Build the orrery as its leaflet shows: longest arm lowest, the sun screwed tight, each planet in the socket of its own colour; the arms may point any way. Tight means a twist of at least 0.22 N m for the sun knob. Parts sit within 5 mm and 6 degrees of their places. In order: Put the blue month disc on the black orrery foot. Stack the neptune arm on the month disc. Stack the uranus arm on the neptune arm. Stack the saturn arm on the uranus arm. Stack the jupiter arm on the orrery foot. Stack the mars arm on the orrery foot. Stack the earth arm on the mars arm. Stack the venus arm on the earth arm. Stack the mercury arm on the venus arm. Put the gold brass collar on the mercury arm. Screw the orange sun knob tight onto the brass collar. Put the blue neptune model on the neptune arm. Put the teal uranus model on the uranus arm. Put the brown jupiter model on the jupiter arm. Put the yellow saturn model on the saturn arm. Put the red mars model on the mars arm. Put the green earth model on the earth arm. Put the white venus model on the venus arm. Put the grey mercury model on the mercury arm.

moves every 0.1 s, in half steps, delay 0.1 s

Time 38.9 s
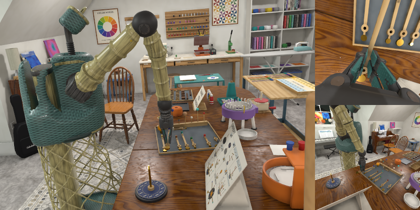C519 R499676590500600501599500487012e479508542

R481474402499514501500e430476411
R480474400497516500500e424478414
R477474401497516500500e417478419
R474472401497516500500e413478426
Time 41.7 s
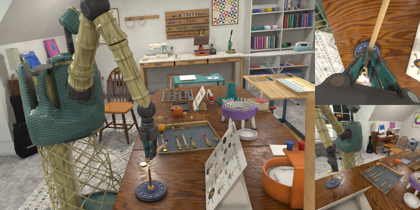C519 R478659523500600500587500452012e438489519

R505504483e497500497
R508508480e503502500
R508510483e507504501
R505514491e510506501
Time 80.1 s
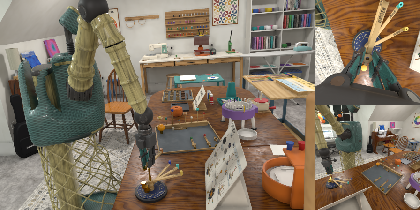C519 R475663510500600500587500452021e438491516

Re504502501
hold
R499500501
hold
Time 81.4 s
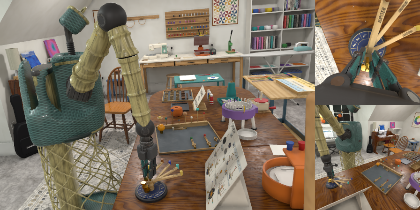C519 R475679510500600500588500452021e456504516

R500516503
R500512503501500499515
R500508503
R499504501500500500500
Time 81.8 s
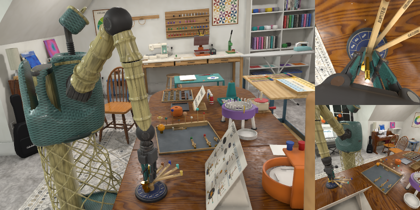C519 R475682510500600500587500452027e459506515

hold
hold
hold
hold
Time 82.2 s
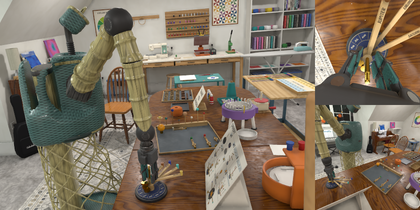C519 R475682510500600500587500452036e459506516

hold
R500488503
R500470503
R502440504
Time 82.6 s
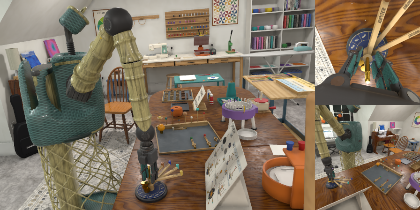C519 R475681510500600500587500452036e456503516

R506418511500498500500
R517406523500496500500
R530408538500494500500
R546426556500492500500
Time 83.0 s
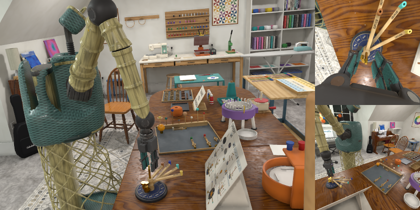C519 R478662514501600500588500453036e439489519

R558448570501490501500
R566470579500488503500
R569488582500488500500
R570502586500488500500
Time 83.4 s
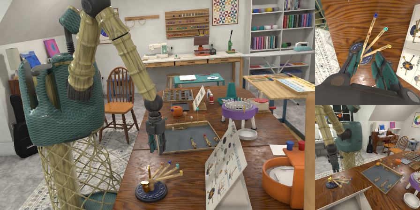C519 R491652529500600500592500460036e442485529

R570506586501486499500
R570508586501486499500
R570510586503488500500
R573510586501488499500
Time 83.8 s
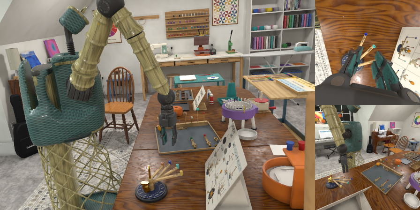C519 R506653547500600499595500469036e455488538

R572510585501486499500
R570510586501486499500
R570510586501488499500
R572510587501488499500
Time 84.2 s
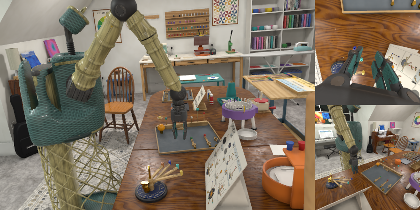C519 R521655565500600499598500479036e467493549

R572510587501486499500
R570510586501486499500
R569510585501488499500
R572510585501488499500
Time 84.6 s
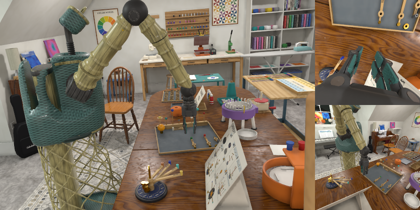C519 R538657586500600499599500489036e477499559

R572510585501488499500
R570512586501488499500
R569518585501486499500
R566534579501488499500
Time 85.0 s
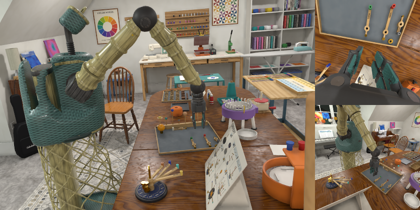C519 R552659602500600500600500498036e487508569

R560554571501490499500
R549576559501490499500
R537590545501492499500
R524594527
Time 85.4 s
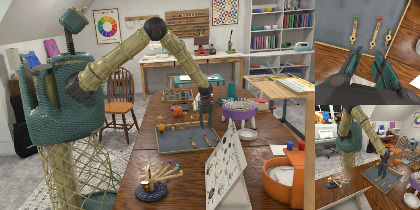C519 R564671617499600500600501505036e499524578

R512586514
R504562504
R500536500
R499514499
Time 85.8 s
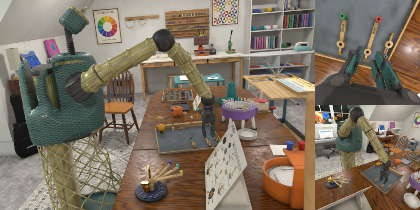C519 R566687619500600500600500506036e504534582

R499504499
hold
hold
hold
hold
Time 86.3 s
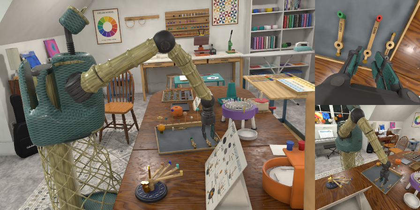C519 R566688619500600500600500506036e504534582

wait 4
R500516500
R500530500
R500540500
R500542500
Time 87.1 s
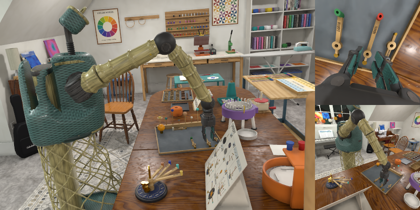C519 R566694619500600500600500506036e506537583

R499536499
R499526499
R500512500
hold
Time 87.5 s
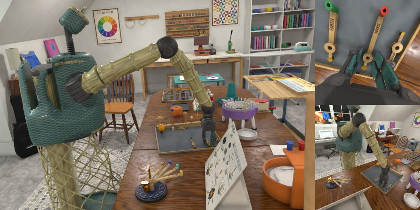C519 R566698619500600500600500506036e508541584

R499502501
R499502501500500500464
hold
hold
hold
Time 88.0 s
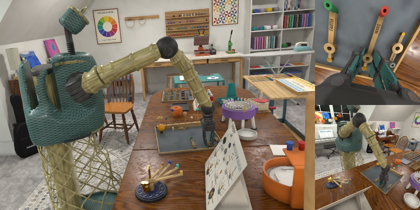C519 R566699619500600500600500506021e508542584

hold
hold
R500488500
R500470500
R500440500
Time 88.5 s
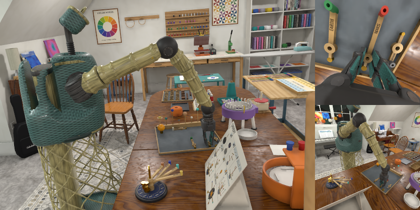C519 R566697619500600500600500506021e507539584

R499416501
R497402500499502501500
R497396497
R492394490499506501500
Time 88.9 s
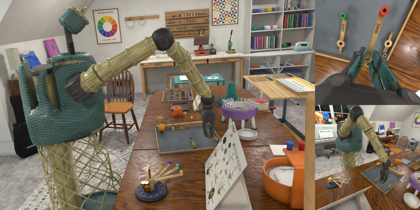C519 R566675619500600500600500505021e500525580

R485396484500510500500
R476402473501516501500
R467408462500522503500
R458422448499532501500
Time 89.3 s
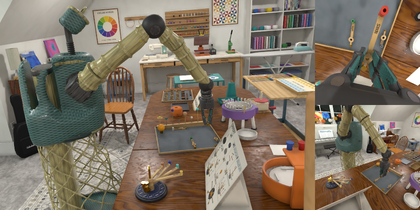C519 R562655614501600501600499496021e488508574

R448436436499538501500
R440454426500544503500
R436468419500548503500
R434478418499550501500
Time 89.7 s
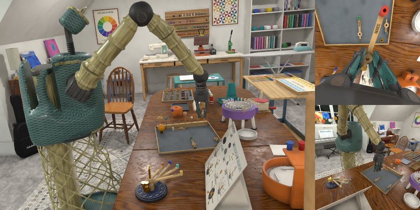C519 R551642600500600501594500467021e475494567

R433480417499550501500
R433480417499550501500
R431482415499552501500
R433484417500552500500
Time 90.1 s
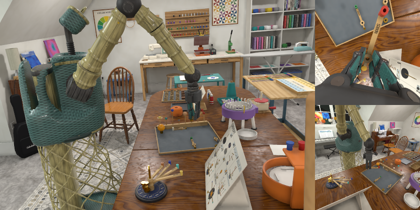C519 R536637582500600501576500435021e462484564

R433482417499550501500
R433480417499550501500
R433482417499550501500
R433482417499550501500
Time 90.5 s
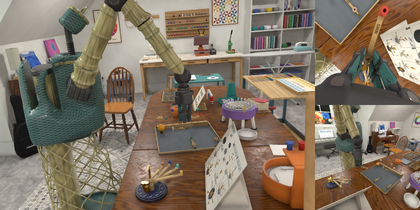C519 R522633564501600501546500411021e450477560

R434482415499550501500
R433482417499550501500
R433482417499550501500
R433482417499550501500
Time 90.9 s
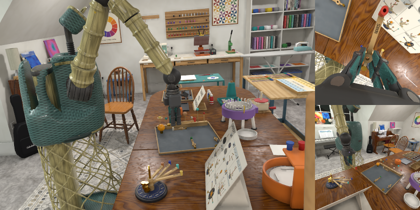C519 R506628543501600501506501400021e438472557

R433486417499550501500
R434500418499550501500
R438520422499548501500
R447546433499540501500
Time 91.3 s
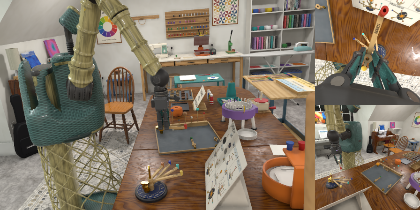C519 R492628526501600501470501405021e431470554

R458570445499532501500
R471590463499522501500
R483600477499514501500
R490598488
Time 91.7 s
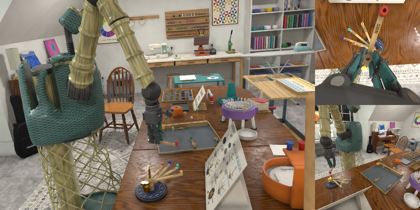C519 R485643517500600501454501411021e443479544

R496586496499504499500
R499560499
R499532501
R499512501
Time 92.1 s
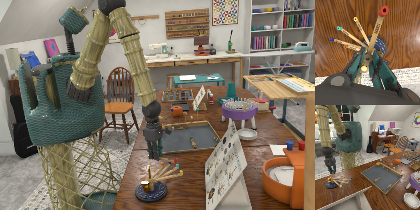C519 R484659516500600500452500413021e453487537

hold
hold
hold
hold
hold
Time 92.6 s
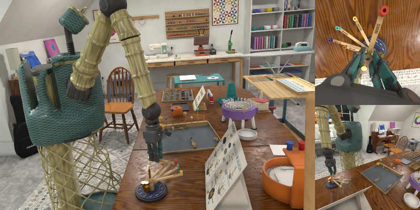C519 R484659516500600500452500413021e453488537

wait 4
R491502498
R481504491
R468504482
R461506475
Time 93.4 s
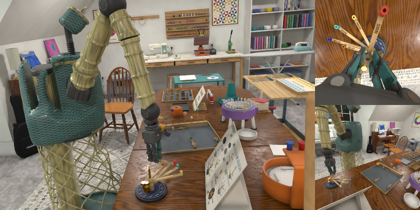C519 R480660514500600500452500413021e451487534

R466508477
R477510487
R488514495
R497516500
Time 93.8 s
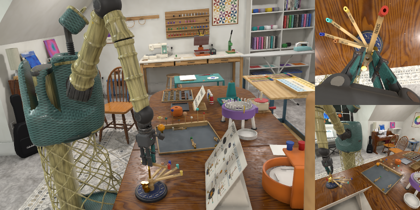C519 R475662510500600500452500413021e449489530

R500516500
R500512500
R500508503
R500502503
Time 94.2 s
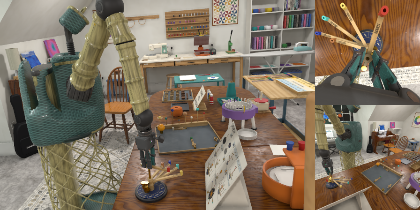C519 R475664510500600500452500413021e451490529

hold
hold
hold
R499516501
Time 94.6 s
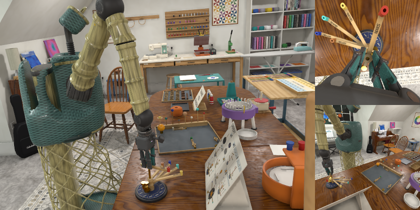C519 R475664510500600500452500413021e450490529

R499532501
R500550500
R500562503
R500554503
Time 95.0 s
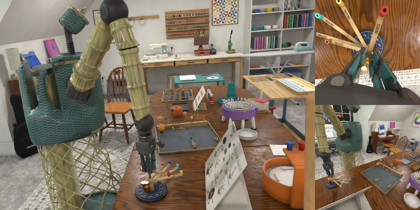C519 R475674510500600500452500413021e457498524

R500536503
R500522503
R500516503500500500515
hold
